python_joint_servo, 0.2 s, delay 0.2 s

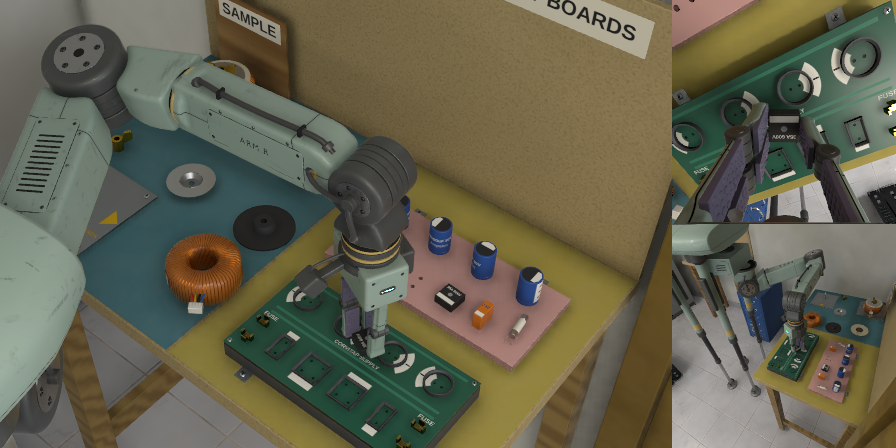R joints -25 103 81 122 -105 -91 -61, 544 -246 77, 1 0 -100, -61 -79 -1, 27. Torso joints 605. Base. Camera -123 -556 1008, 62 33 -71, 47 -88 0
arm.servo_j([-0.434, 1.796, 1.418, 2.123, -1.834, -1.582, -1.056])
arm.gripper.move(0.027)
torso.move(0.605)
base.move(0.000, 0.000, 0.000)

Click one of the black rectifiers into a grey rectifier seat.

arm.servo_j([-0.414, 1.847, 1.433, 2.261, -1.868, -1.497, -1.636])
arm.gripper.move(0.001)
torso.move(0.606)
